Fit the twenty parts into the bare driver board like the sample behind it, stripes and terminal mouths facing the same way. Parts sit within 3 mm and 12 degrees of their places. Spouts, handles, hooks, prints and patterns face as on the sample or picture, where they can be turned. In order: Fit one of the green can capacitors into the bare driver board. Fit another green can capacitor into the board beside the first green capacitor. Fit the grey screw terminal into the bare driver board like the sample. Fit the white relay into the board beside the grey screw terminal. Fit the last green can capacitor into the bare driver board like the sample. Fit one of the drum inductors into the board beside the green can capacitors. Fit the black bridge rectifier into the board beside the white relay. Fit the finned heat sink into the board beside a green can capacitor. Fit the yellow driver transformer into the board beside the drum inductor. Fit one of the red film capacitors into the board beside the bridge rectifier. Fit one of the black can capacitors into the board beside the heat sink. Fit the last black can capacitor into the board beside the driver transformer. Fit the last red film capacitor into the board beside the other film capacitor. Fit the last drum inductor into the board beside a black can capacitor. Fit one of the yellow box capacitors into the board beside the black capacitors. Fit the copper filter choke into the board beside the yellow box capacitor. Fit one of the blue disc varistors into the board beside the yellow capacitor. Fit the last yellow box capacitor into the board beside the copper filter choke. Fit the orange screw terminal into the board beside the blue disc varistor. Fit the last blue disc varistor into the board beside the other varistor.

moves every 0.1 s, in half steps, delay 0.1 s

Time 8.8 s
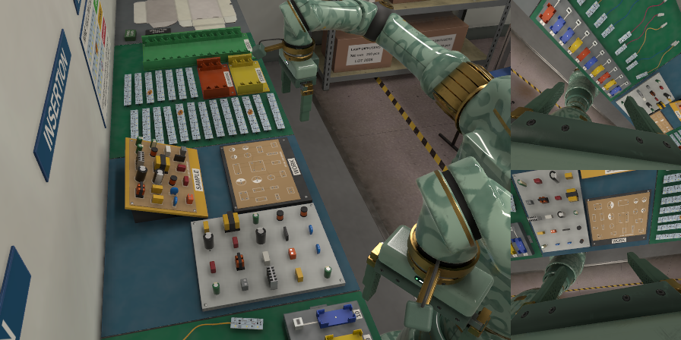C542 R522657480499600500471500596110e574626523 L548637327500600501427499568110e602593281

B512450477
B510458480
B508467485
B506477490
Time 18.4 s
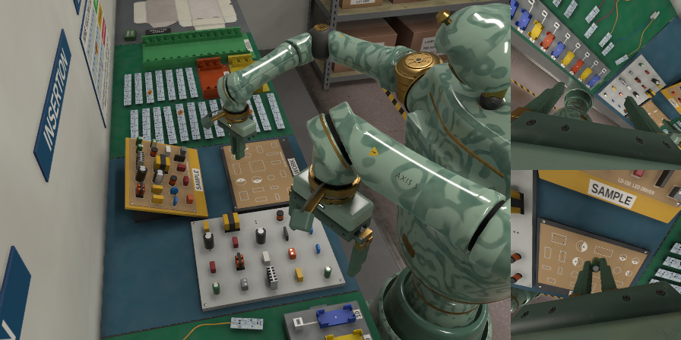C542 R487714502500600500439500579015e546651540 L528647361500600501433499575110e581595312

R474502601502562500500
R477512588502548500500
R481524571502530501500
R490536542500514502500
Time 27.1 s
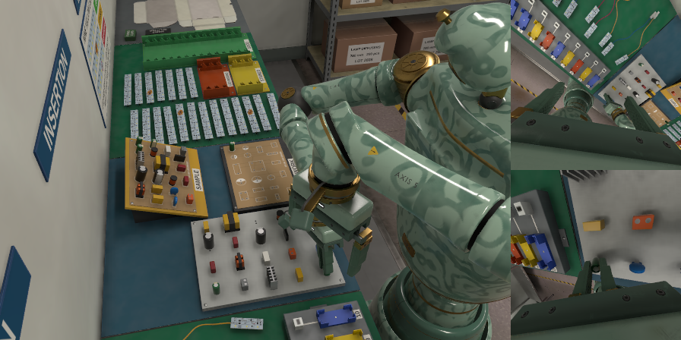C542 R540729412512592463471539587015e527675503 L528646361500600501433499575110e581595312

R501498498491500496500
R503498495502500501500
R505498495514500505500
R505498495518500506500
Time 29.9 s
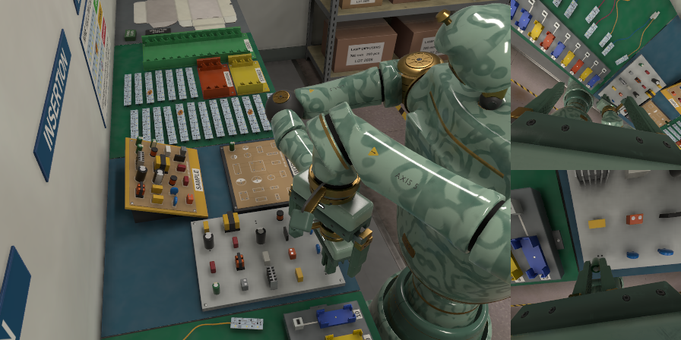C542 R541723410499600501468499595015e518661476 L528647361500600501433499575110e581595312

R482450544500482500500
R469460574500466498500
R461478592500448498500e513502608
R459494599500432500500e527518615
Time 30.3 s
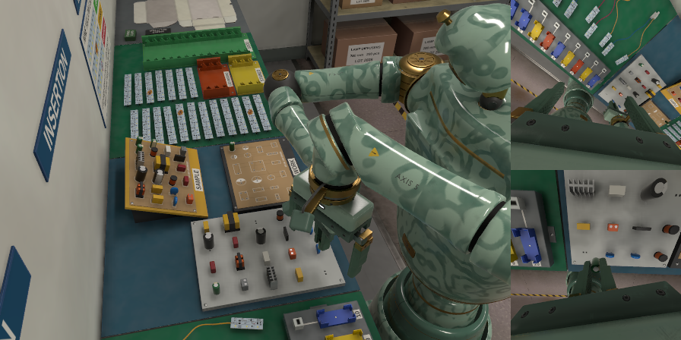C542 R536713421499600499451500587015e517653487 L528647361500600501433499575110e581595312

R459500601500422500500e537520614
R458500601500414500500e547516612
R458502601500412502500
R456502604500412502500
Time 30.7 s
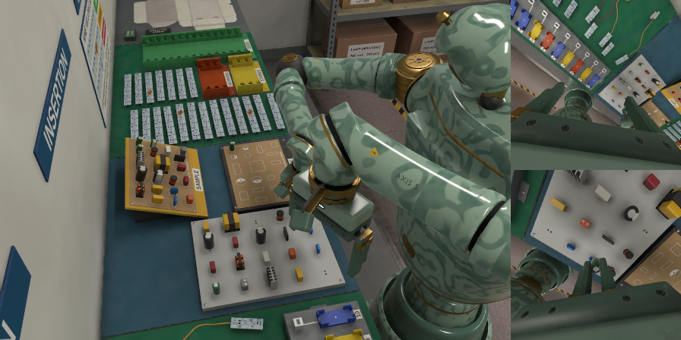C542 R527713443500600499410500544015e525657512 L528646361500600501433499575110e581595312

R456502604500412502500
R456502604500412502500
R456500602500412502500
R455500600500412502500
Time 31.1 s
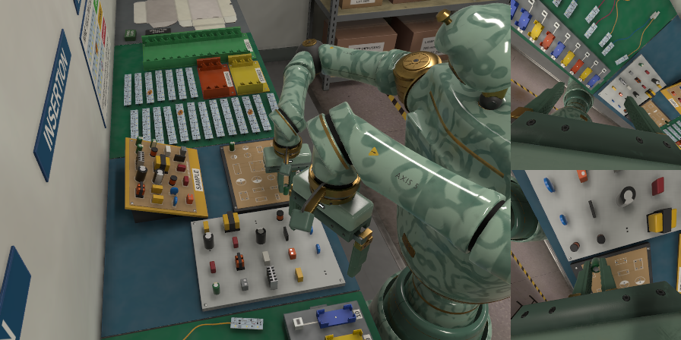C542 R518713466500600499402500479015e539658533 L528647361500600501433499575110e581595312

R456500602500412502500
R456500604500412502500
R458500601500410502500
R458500601500410502500
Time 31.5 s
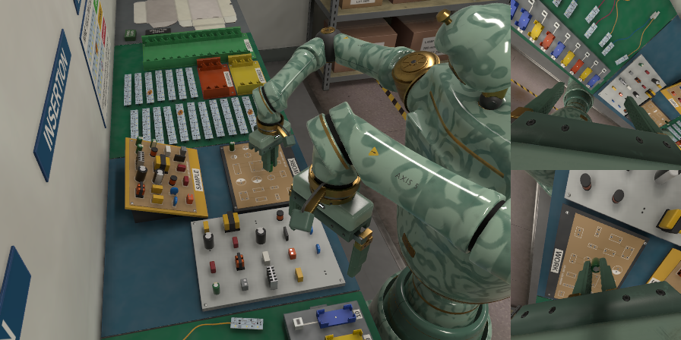C542 R508713489500600500436500424016e551655544 L528646361500600501433499575110e581595312

R456500602500414502500
R456502602500420502500
R457502600501432504500
R458504597501446504500
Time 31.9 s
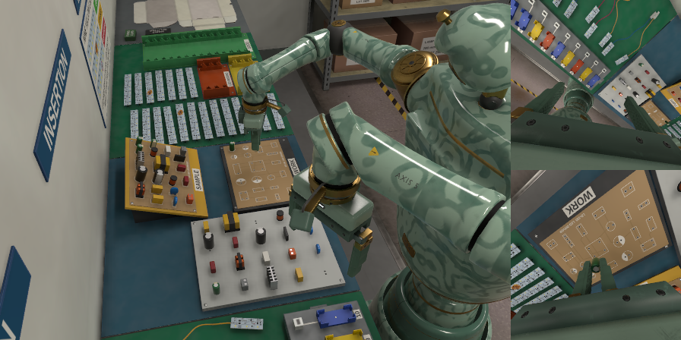C542 R499714511501600500492500400016e559652549 L528646361500600501433499575110e581595312

R465516583500462502500
R472530567502474501500
R483542537502486501500
R495546512500494500500
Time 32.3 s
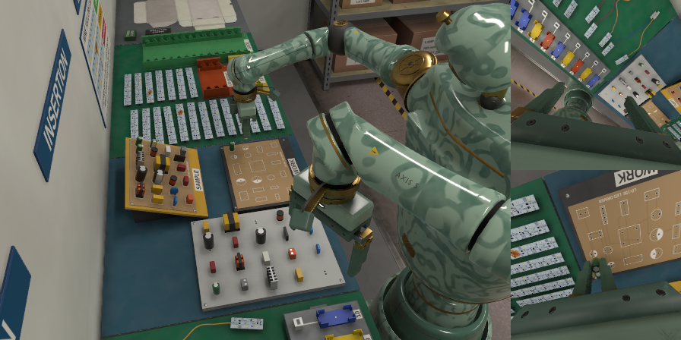C542 R492718528500600500517500401016e560652549 L528646361500600501433499575110e581595312

R500536500
R501520498
R501510498
R501502498
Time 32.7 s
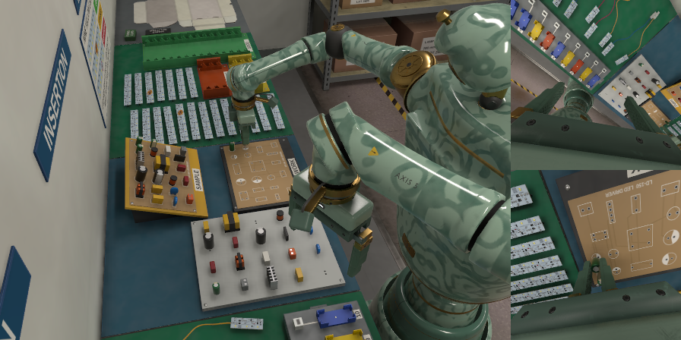C542 R492725528500600500518500402016e559654548 L528646361500600501433499575110e581595312

hold
hold
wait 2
R500498500500498502500
R500498500500496502500
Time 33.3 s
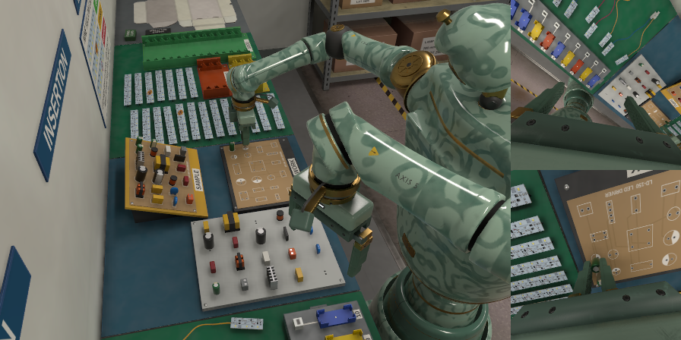C542 R492725528500600500519500402016e559655548 L528646361500600501433499575110e581595312

R500500500500492500500
R500500500500488500500
R500500500500486500500
R502498500500486500500
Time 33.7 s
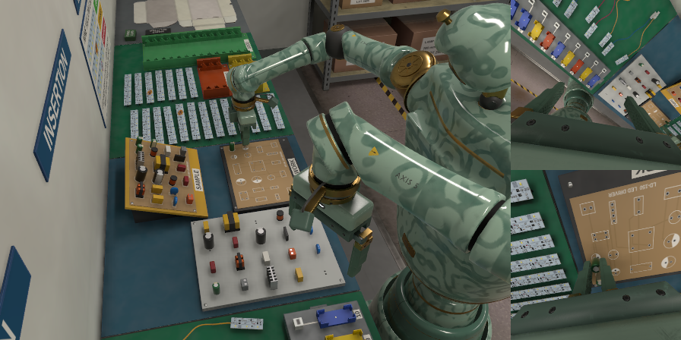C542 R491725528499600500524501403016e559655548 L528646361500600501433499575110e581595312

R502498500500490500500
R500498500500494500500
hold
hold
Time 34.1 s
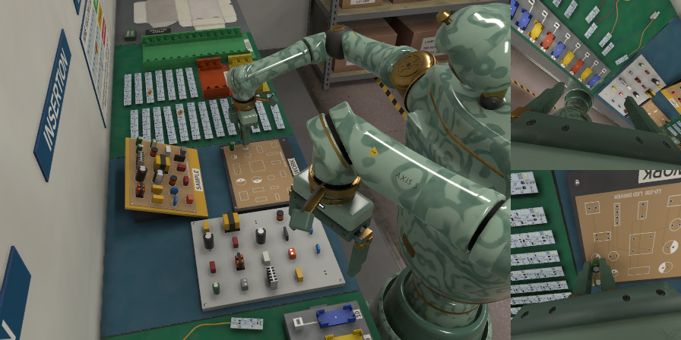C542 R491725528499600500532501405016e559655548 L528646361500600501433499575110e581595312

hold
R500504500
R500506500
R502508500
R504510499
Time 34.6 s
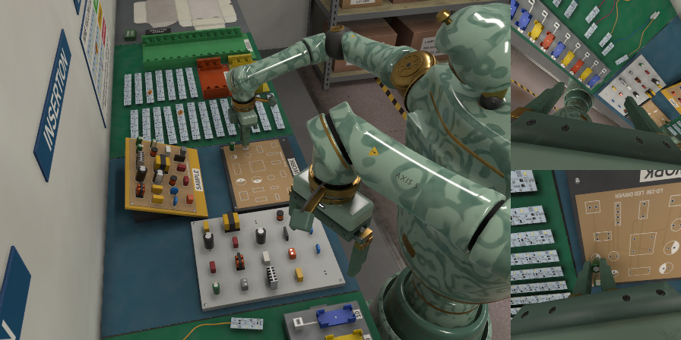C542 R491726528499600500532500405016e559655548 L528646361500600501433499575110e581595312

R502512500
R500512502
R500506500
R500498500
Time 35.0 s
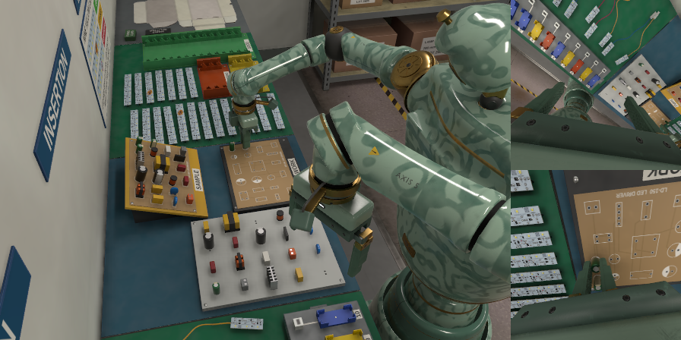C542 R492728528500600500532501405016e559656548 L528646361500600501433499575110e581595312

hold
hold
hold
R500498500500500500510
R500498500500500500508
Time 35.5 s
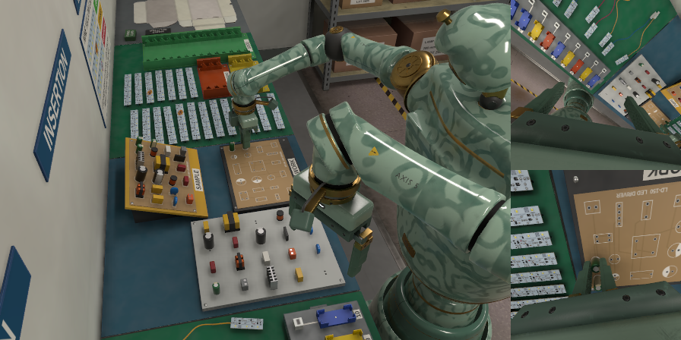C542 R492728528500600500532501405018e559656548 L528646361500600501433499575110e581595312

hold
hold
R500494500
R500486500
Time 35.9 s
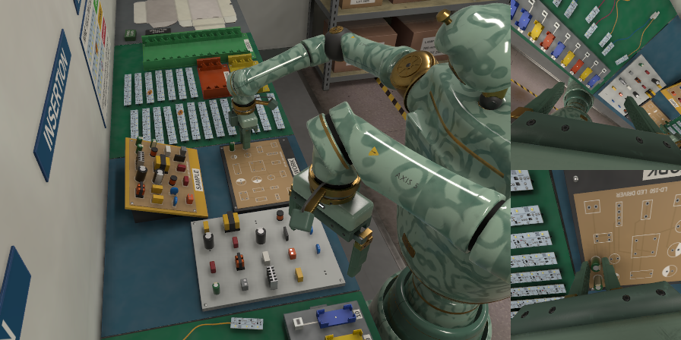C542 R491728528500600500532500405024e559656548 L528646361500600501433499575110e581595312

R501472498
R502456491500502500500
R502452468500506500500
R500460436500512500500
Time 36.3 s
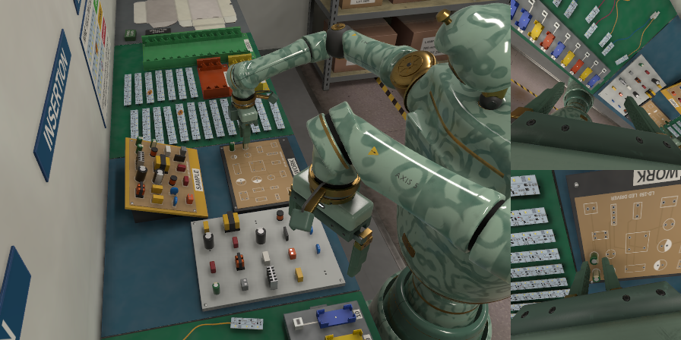C542 R492721527499600500531501405024e559654548 L528646361500600501433499575110e581595312

R500476411500520500507
R501490399500528498500e461512475
R503496396500534498500e455512470
R505498396500538500500
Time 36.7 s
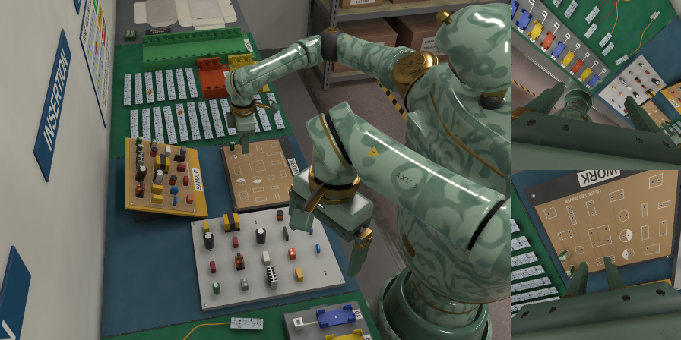C542 R491716507500600501514501401031e554655545 L528646361500600501433499575110e581595312

R505500396500542500500
R503498396500544500500
R503498396500544500500
R503500396500544498500
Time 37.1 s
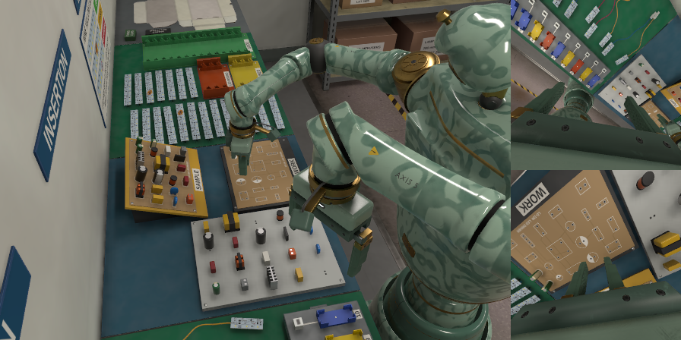C542 R492716484499600501483501402031e543659537 L528646361500600501433499575110e581595312

R503500396498544499500
R503498396498544500500
R503498396500544500500
R503498396500544500500
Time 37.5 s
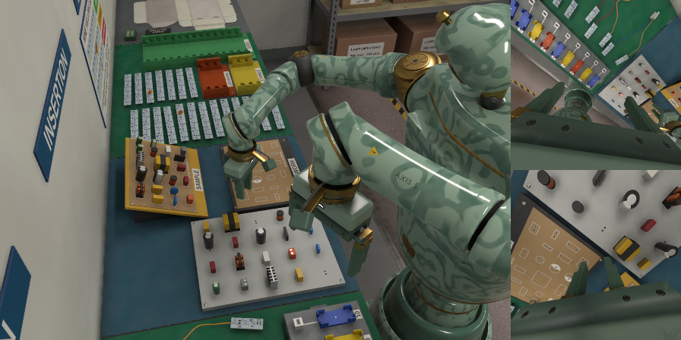C542 R492717461500600500451500413031e532661523 L528646361500600501433499575110e581595312

R503498396500544502500
R503498396500544502500
R503500398498544500500
R503500398498542500500
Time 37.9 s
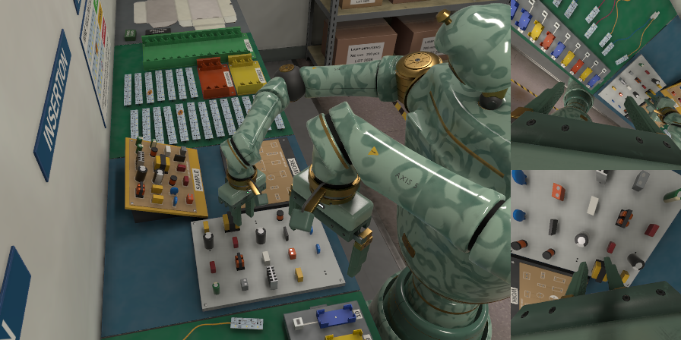C542 R492716438499600501425500433031e523661505 L528646361500600501433499575110e581595312

R503498398500542500500
R503498396500542502500
R503504404499538502500
R502512417498534500500
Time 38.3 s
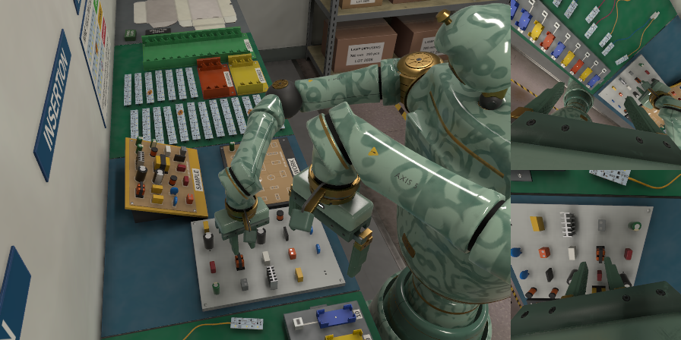C542 R492717416499600501408500460031e518660485 L528647361500600501433499575110e581595312

R503520437498528500500
R502528458499520502500
R500530477499512502500
R500522492500508500500
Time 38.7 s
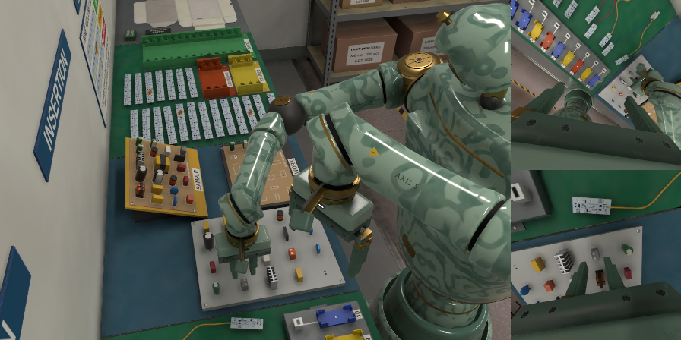C542 R493722403499600501402499478031e518661470 L528647361500600501433499575110e581595312

R500512498
R502506500
hold
hold
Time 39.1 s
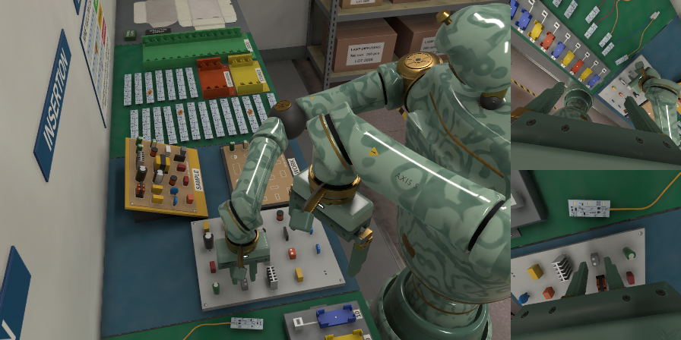C542 R492725402499600501402500480031e519663468 L528647361500600501433499575110e581595312

hold
R502508501
R502518501
R500524502
R502524500
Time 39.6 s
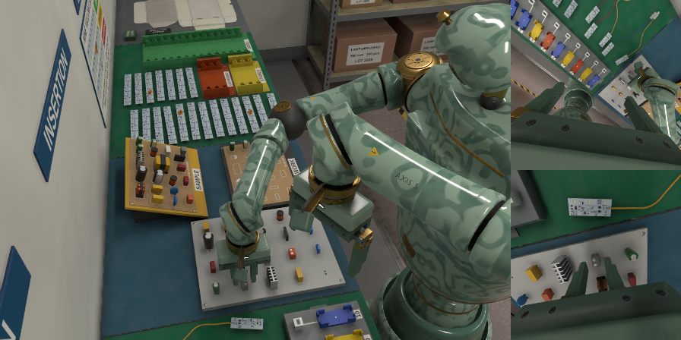C542 R493727403499600501402499480031e520664469 L528647361500600501433499575110e581595312

R502516500
R500506500498500500470
R500502500
hold
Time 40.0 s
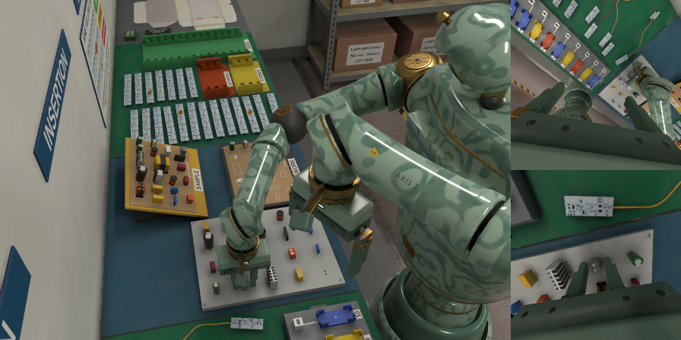C542 R493730403499600500402499480022e520666468 L528647361500600501433499575110e581595312

hold
R502498500
R502492501
R500480502
R500460500
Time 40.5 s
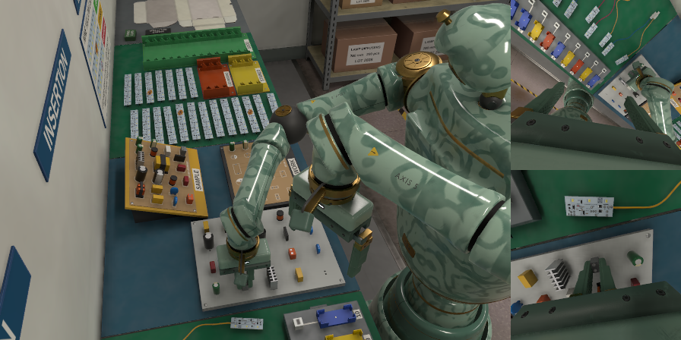C542 R493730403499600500402499480014e520666469 L528647361500600501433499575110e581595312

R501446506500502500500
R506442533502510500500
R510446564502520500500
R513466585500538498500
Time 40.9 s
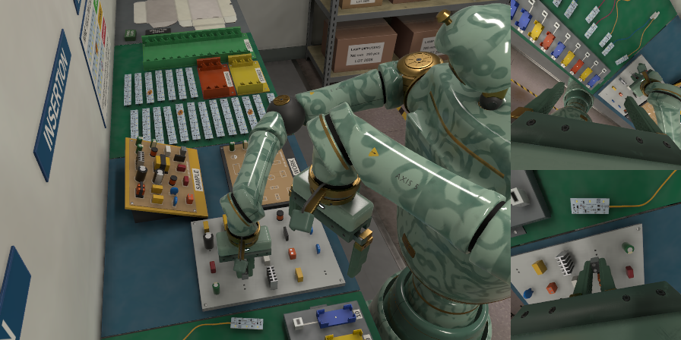C542 R493720405499600500401499483014e518660473 L528647361500600501433499575110e581595312

R517488599501554498500
R519498607501570498500
R517500607501580498500
R517500607501586498500
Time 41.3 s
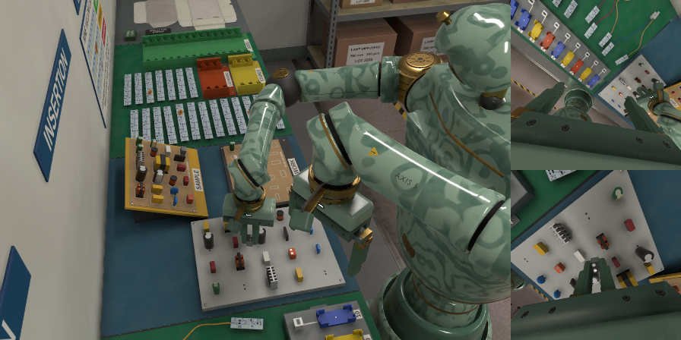C542 R496715426499600500402499521014e518655494 L528647361500600501433499575110e581595312

R519502607500588498500
R518500605500588498500
R516500605501588498500
R517500607501588498500
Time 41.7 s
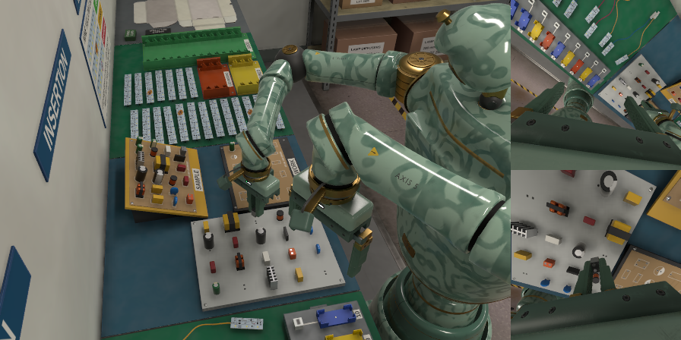C542 R500715448499600500435500576014e525651515 L528647361500600501433499575110e581595312

R517500607501588498500
R518500605502588500500
R516500603502588500500
R516500603500586500500
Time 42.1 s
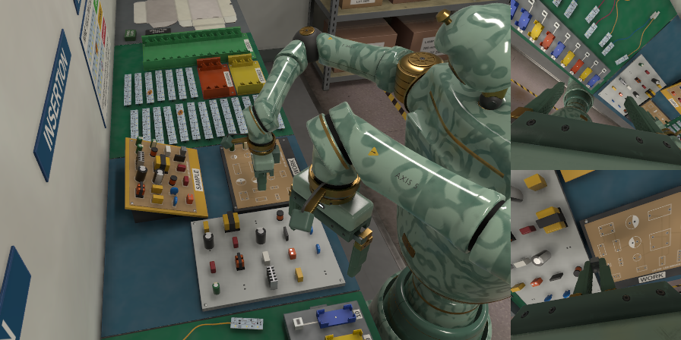C542 R504715471500600500496500600014e538648533 L528647361500600501433499575110e581595312

R516500605500586500500
R516498605502586500500
R516498603502586500500
R516500603502582500500
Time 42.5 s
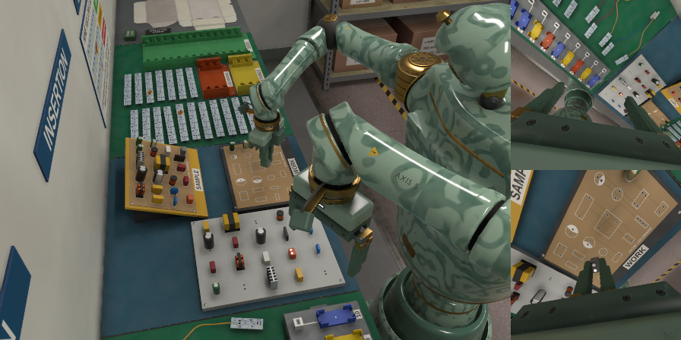C542 R508715494500600500558500581014e554646547 L528646361500600501433499575110e581595312

R516500603502574500500
R516500603502560500500
R517504599500548500500
R515516583500534502500
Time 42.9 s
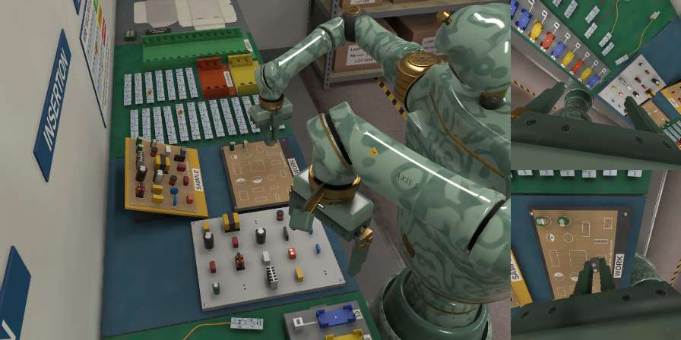C542 R511715517500600500593500538014e571644554 L528646361500600501433499575110e581595312

R510530565502520501500
R505540538502510500500
R503542514
R500530502
